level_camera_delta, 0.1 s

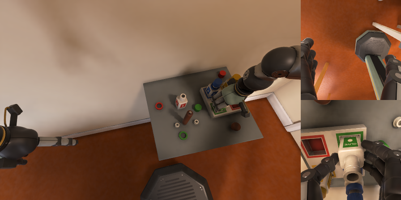R 293 618 255, -5 100 7, -97 -3 -23, 42, tips 0 -30 145, 23 27 146, 0 30 147, -23 26 146. L -333 430 44, 0 100 0, 98 0 22, 126, tips 0 76 145, 23 -74 147, 0 -74 147, -23 -74 147. Base. Camera 707, -5 91 41, 100 6 0

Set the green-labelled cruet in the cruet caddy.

R500499500500501500501t500500500i500501500m500501500r500502500 L500500500 B500500500
